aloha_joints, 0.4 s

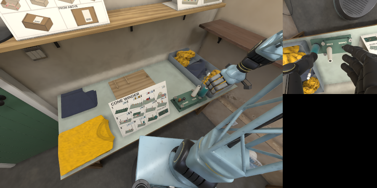R joints 29 5 -5 122 12 51 -151, 493 -240 1073, 12 11 -99, -34 94 6, 69, tips 0 -47 176, 30 45 178, 0 45 178, -30 45 178. Torso joints 454. Base. Camera 13 210 1596, 59 5 -81, 9 -100 0
[0.509, 0.086, -0.090, 2.127, 0.212, 0.896, -2.641, 0.45, 0.000, -0.047, 0.176, 0.030, 0.045, 0.178, 0.000, 0.045, 0.178, -0.030, 0.045, 0.178, 0.454, 0.000, 0.000, 0.000]

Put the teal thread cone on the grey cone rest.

done
